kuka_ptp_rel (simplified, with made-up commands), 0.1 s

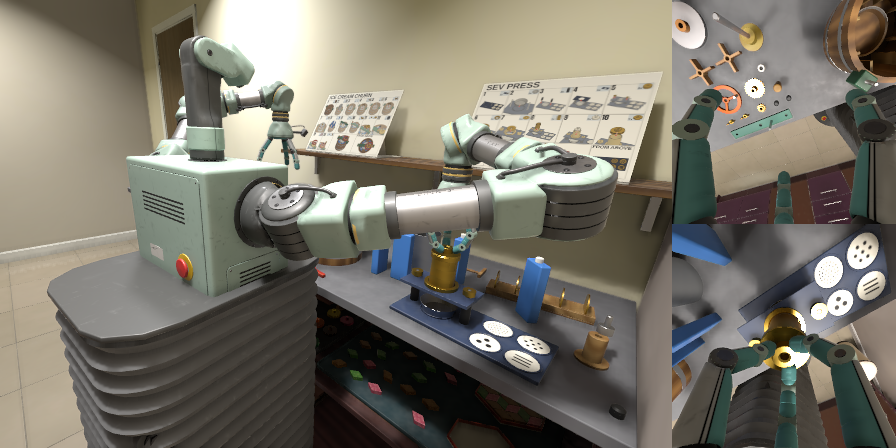R joints 121 70 -100 119 -117 127 -15, 377 -364 976, 1 0 -100, -94 -33 -1, 22, tips 0 -18 146, 20 4 145, -12 14 144. L joints 133 42 -114 80 -105 127 -100, 502 308 1094, 0 0 -100, 0 -100 0, 142, tips 0 82 147, 71 -41 147, -71 -41 147. Torso joints 248. Base. Camera -304 -548 1213, 77 57 -28, 60 -80 4

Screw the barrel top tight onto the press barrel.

R: PTP_REL {A1 0.00, A2 -0.07, A3 -0.05, A4 0.09, A5 0.02, A6 -0.08, A7 -0.51}
R: GRIP(7.5)
R: SET_thumb({thumb_x 0.0, thumb_y -7.8, thumb_z 4.0})
R: SET_index({index_x 11.0, index_y 3.0, index_z 6.0})
R: SET_middle({middle_x -6.0, middle_y 7.6, middle_z 4.9})
